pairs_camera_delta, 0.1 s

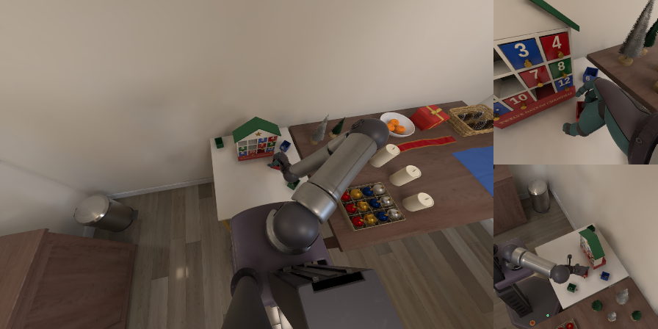R 155 -27 998, -52 9 85, 55 -73 41, 44, tips 15 7 124, 15 87 125, 6 44 74, -10 41 66, -22 39 59. Base. Camera 934, 0 -50 -87

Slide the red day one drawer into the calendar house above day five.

position x=+53 y=+8 z=+11 rotation rx=-0.6 ry=-5.4 rz=-11.2 thumb thumb_x=+0 thumb_y=+0 thumb_z=+0 index index_x=+0 index_y=+0 index_z=+0 middle middle_x=+0 middle_y=+0 middle_z=+0 ring ring_x=+0 ring_y=+0 ring_z=+0 little little_x=+1 little_y=+0 little_z=+0 | base forward=+0 left=+0 turn_left=+0.0
